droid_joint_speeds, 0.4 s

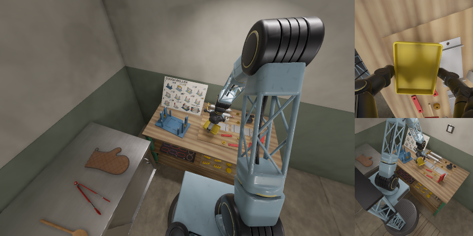R joints -18 35 -8 120 13 26 21, 607 124 986, 1 0 -100, 93 -37 0, 85, tips 0 -50 177, 30 125 157, 0 58 179, -30 125 157. Torso joints 631. Base. Head 17 52. Camera 13 248 1775, 59 17 -79, 29 -96 1

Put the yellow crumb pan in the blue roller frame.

[-0.40, -0.27, -0.09, -0.17, -0.12, 0.42, 0.32, 0.54, 0.000, 0.000, 0.000, 0.000, 0.000, 0.000, 0.000, 0.000, 0.000, 0.000, 0.000, 0.000, 0.000, 0.000, 0.000, 0.000, 0.00, 0.00]
